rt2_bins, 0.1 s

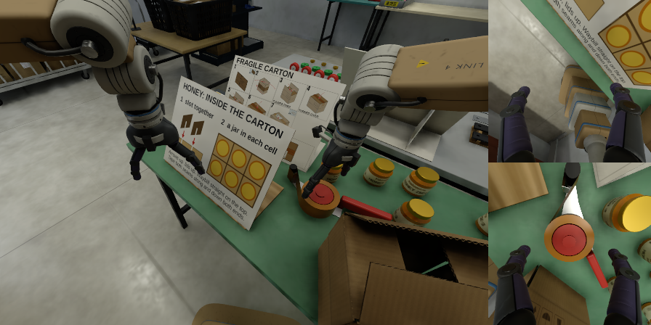R 475 -153 106, 0 0 -100, 64 -77 0, 126, tips 0 -72 146, 0 72 147. L 385 236 179, 0 1 -100, 27 -96 0, 126, tips 0 74 146, 0 -74 147. Base. Camera 109 13 537, 68 11 -72, 16 -99 0

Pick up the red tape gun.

0 127 128 117 128 130 128 0 128 128 128 128 128 128 128 128 128 128 128 128 0 128 128 128 128 128 128 128 128 128
